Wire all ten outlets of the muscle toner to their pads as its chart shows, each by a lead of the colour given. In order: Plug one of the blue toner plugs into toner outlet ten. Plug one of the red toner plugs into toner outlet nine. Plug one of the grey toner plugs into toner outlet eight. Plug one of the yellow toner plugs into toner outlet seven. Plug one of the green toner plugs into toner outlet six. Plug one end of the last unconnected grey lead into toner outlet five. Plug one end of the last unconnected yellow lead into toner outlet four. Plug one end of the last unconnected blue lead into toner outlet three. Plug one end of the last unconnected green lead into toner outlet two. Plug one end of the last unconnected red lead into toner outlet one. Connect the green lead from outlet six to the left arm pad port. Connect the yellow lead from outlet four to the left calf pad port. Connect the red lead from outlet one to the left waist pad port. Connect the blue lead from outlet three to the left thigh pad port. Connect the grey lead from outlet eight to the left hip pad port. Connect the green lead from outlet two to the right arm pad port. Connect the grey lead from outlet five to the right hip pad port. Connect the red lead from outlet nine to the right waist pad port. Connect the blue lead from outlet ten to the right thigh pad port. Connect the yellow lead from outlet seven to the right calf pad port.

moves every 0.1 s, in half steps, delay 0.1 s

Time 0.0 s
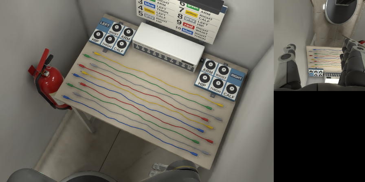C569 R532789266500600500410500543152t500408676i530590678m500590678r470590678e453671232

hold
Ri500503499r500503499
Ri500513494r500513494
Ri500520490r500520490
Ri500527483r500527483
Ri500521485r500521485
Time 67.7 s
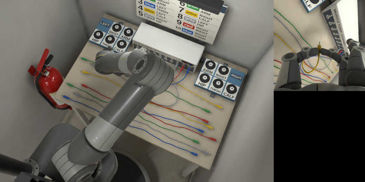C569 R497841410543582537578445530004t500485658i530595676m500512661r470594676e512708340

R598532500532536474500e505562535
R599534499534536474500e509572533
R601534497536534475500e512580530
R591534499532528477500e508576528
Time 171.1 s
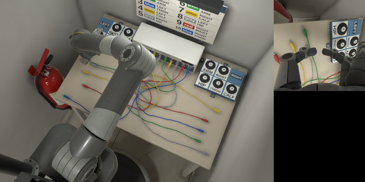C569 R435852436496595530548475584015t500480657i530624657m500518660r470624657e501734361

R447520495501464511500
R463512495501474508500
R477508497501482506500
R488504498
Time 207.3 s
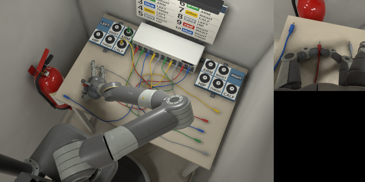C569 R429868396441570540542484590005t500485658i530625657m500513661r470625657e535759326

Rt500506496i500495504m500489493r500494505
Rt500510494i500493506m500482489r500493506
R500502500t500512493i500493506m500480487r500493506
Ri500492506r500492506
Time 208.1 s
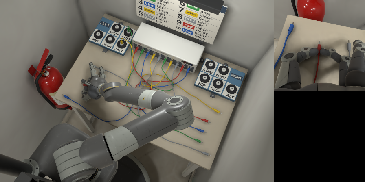C569 R429868397441570541542483589004t500485658i530611668m500512661r470618662e535760325

Ri500493504r500492506
Ri500493504
R498498499t500514491m500476484
R498492499t500515491i500496502r500492506
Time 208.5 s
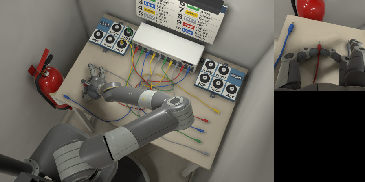C569 R430868397441570541542483589004t500485658i530601674m500512661r470617664e536760325

R499478504500498500500i500497501m500475483
R503460513502496494500t500516490i500497501r500492505e498458512
R510446526506494487500t500515491i500497501m500477485r500492505e488434521
R515436541512490479500t500511493i500495502m500481488r500492505e477406535
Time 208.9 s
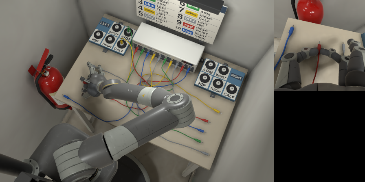C569 R430862399443571541539480590004t500485658i530597675m500512661r470608670e535755326

R519428552517486473500t500508495i500494502m500487492r500492505
R525426561518484468500i500497501r500493503
R526432566516482464500r500497501
R527438568518482463500i500502499r500498501
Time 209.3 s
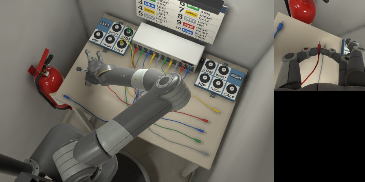C569 R435846411455577545523462589004t500485658i530592677m500512661r470598675e528731334

R527452571517480460500m500485491r500496501
R530466574517478457500m500486492r500496501e404416545
R532478578515478456500r500497501
R534488579514478455500t500510494i500501500m500483490
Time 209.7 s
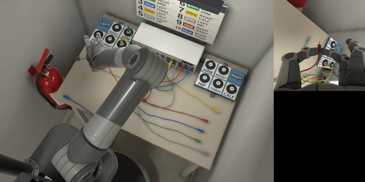C569 R442837427472582549494447585004t500485658i530594676m500512661r470594676e508707344

R534492579514478452500t500512493m500481488
R534494579514478452500t500513492m500479486
R535498578511478452500t500514491m500477484e392488541
R536502576508478452500t500516490m500475483e389500541
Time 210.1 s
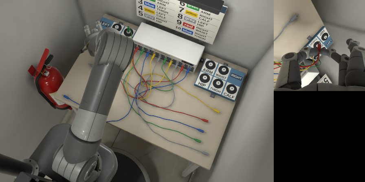C569 R450835445492583555461447575004t500485658i530595676m500512661r470594676e484698354

R533506576506480451500e388512543
R533514576505480450500e389528544
R536522576502478450500e389544544
R536528576501480449500e391560542
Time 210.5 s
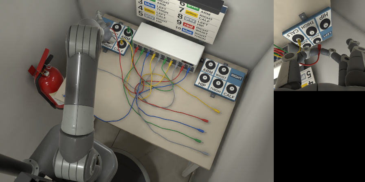C569 R458837462512580558432463564004t500485659i530595676m500512661r470594676e461701363

R534532572499482450500e403574540
R531536564498482455500m500474482e422580535
R527534553499486463500e449576528
R519534536500492472500
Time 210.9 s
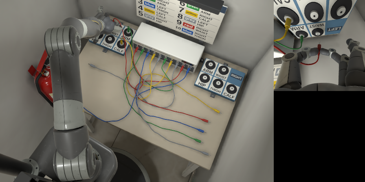C569 R465844479530573561415493551004t500485659i530595676m500512661r470594676e438719372

R513534519500496482500
R508530506499498492500
R506524502t500515490m500475483
R504518498t500512493i500497501m500480488r500498501
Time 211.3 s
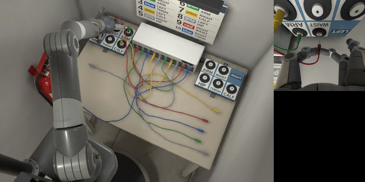C569 R466849482535571561413500550004t500485659i530595676m500512661r470594676e436726374

R501510498t500509495i500496502m500485492r500497501
Rt500508495i500498501m500486492r500498501
Ri500501500r500501500
Ri500502499
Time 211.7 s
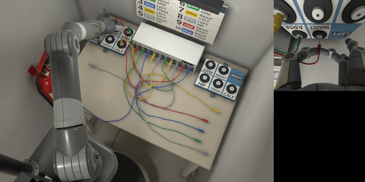C569 R467851482535571562413500550004t500485659i530593677m500512662r470593677e436728375

hold
R501504498
R501508498501498498500
R500510500501498496500
R498512499502500494500
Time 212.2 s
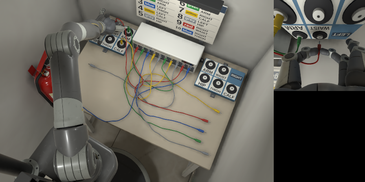C569 R467852482535570562413500549004t500485659i530594677m500512662r470594677e436728375

R498512499503500497500
R500512497503500503500
R503510497503500505500
R503510497503500505500
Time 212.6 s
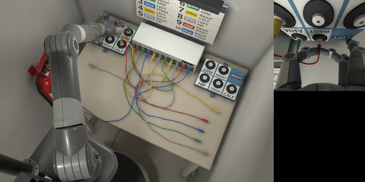C569 R467855482536569563413500549004t500485659i530594677m500512662r470594677e436731376

R500506500502500504500
R500504500t500509495i500501500m500485491r500501499
Rt500511493m500482489
Rt500512492m500480487
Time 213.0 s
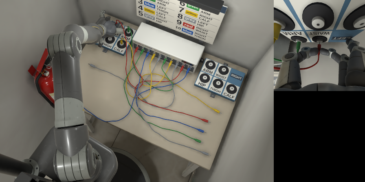C569 R467856482534569564413497549004t500485659i530594677m500512662r470594677e437731376

Rt500514491m500478485
R500504500t500516490m500475483
R500506500500498503500t500517489m500474481
R498508499502498504500
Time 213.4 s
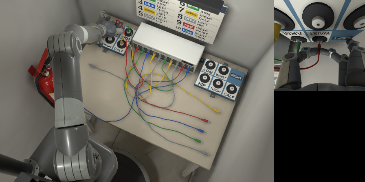C569 R467856482534569564413497549004t500485659i530595677m500512662r470595676e437731376

R497510500503500505500
R497512500
R497514500
R498510499
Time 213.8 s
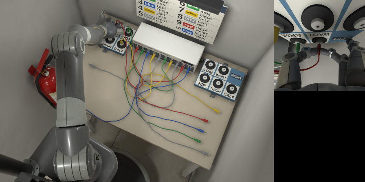C569 R467857482532568566413494549004t500485659i530595677m500512662r470595676e440731376

hold
hold
R498506499t500514491m500478486
R498502499t500505497m500491495
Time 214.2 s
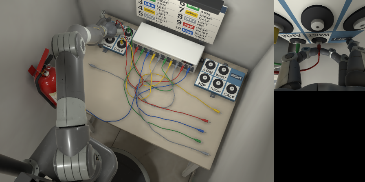C569 R467857482532568566413494549004t500485659i530595677m500512661r470595676e440731376

Rt500499500m500501500
Rt500498500m500502500
Rt500496500m500504500
Rt500495500m500505500
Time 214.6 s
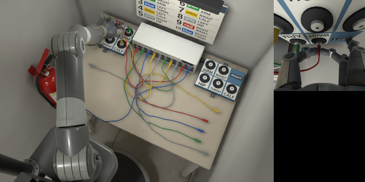C569 R467857482532568566413494549007t500483659i530595677m500513661r470595676e440731376

R503496505501500506500t500495499i500515492m500506499r500514493
R505494509502500510500t500497499i500522487r500517491
R508496512502500510500i500522486m500502499r500517490
R504498511502500510500t500506500i500517487m500494500r500519486
